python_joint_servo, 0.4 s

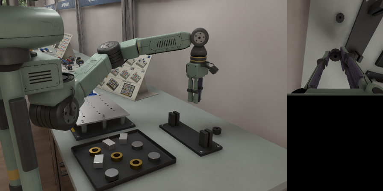R joints -33 109 82 82 72 100 32, 776 -98 985, 1 0 -100, -99 -11 -1, 30. Torso joints 614. Base. Camera 9 -705 1305, 59 74 -31, 78 -63 0
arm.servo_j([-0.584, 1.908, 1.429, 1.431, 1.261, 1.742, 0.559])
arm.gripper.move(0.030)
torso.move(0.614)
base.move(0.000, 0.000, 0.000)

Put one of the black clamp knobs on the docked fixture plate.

arm.servo_j([-0.877, 1.932, 1.332, 1.793, 1.159, 1.704, 0.216])
arm.gripper.move(0.020)
